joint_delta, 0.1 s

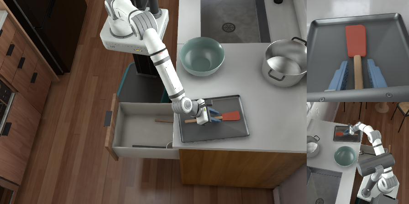R joints -43 60 72 64 48 68, 496 604 465, -24 68 -69, 94 34 1, 34. Torso joints 570. Camera 1114 600 1696, -45 -22 -87, -26 96 -11

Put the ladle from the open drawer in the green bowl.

R503486518508494490500
